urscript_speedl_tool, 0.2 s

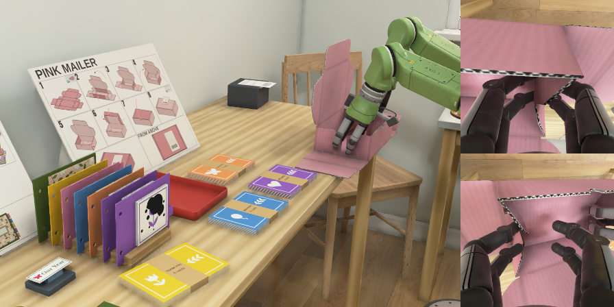R 400 431 1531, -36 91 -19, -39 -33 -86, 43, tips 18 -30 147, 18 29 147, -18 29 147, -18 -30 147. L 309 476 1389, -31 93 17, -46 1 -89, 0, tips 18 8 144, 18 -6 144, -18 -6 144, -18 8 144. Base. Camera 1278, 1 34 94, 100 -2 0

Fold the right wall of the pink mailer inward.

speedl(in_tool([0.042, 0.079, 0.028, 0.02, 0.27, 0.10]), a=5) # right
rq_move(164) # right
set_thumb([0.000, 0.000, 0.000]) # right
set_index([0.000, 0.000, 0.000]) # right
set_middle([0.000, 0.000, 0.000]) # right
set_ring([0.000, 0.000, 0.000]) # right
speedl(in_tool([0.000, 0.000, 0.000, 0.00, 0.00, 0.00]), a=5) # left
rq_move(255) # left
set_thumb([0.000, 0.000, 0.000]) # left
set_index([0.000, 0.000, 0.000]) # left
set_middle([0.000, 0.000, 0.000]) # left
set_ring([0.000, 0.000, 0.000]) # left
set_base([0.000, 0.000, 0.00])
